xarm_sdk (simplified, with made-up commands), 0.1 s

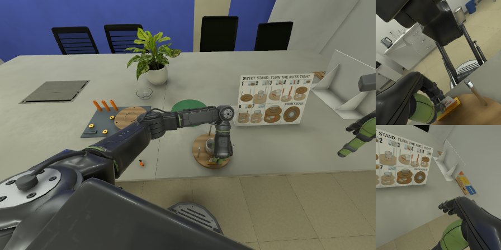R 418 -323 334, -1 1 -100, 87 -50 -1, 96, tips 15 -12 123, 21 106 124, 4 106 125, -13 107 122, -28 104 102. L 375 -10 67, -8 -2 -100, 95 30 -8, 0, tips 15 -39 124, 23 -52 125, 6 -51 125, -10 -43 56, -22 -42 51. Base. Head 20 50. Camera 95 24 624, 60 22 -77, 34 -94 0
right.set_servo_cartesian([418.4, -323.3, 334.5, -179.5, -0.1, 60.1])
right.set_gripper_position(850)
right.move_thumb(15.0, -12.0, 123.1)
right.move_index(21.1, 105.6, 124.2)
right.move_middle(4.0, 106.3, 125.3)
right.move_ring(-12.5, 106.7, 121.6)
right.move_little(-28.1, 104.4, 102.2)
left.set_servo_cartesian([374.9, -10.3, 67.0, -175.5, -0.4, 107.7])
left.set_gripper_position(0)
left.move_thumb(14.9, -38.6, 123.9)
left.move_index(23.4, -52.3, 124.7)
left.move_middle(5.9, -50.9, 124.9)
left.move_ring(-9.9, -43.0, 55.5)
left.move_little(-21.9, -41.7, 50.8)
base.move(0.0, 0.0, 0.0)
head.move(20.1, 50.4)

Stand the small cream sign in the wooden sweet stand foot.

left.set_servo_cartesian([374.2, -9.6, 62.0, -175.4, -0.4, 107.7])
left.set_gripper_position(2)
left.move_thumb(15.1, -53.5, 117.7)
left.move_index(22.2, -46.2, 122.1)
left.move_middle(5.8, -42.7, 120.2)
left.move_ring(-10.0, -43.2, 55.2)
left.move_little(-21.5, -41.7, 50.9)
